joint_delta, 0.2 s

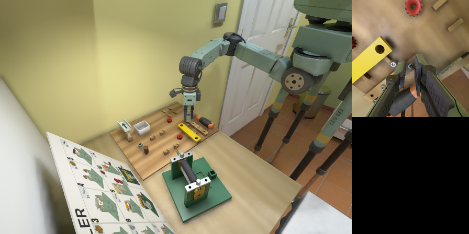R joints 73 100 -87 113 -80 89 60, 661 -122 40, 0 0 -100, -33 -94 0, 15. Torso joints 588. Base. Camera 895 455 532, -22 -75 -62, -96 29 -1

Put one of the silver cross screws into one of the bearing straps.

R500500500500500500500494 B500500500
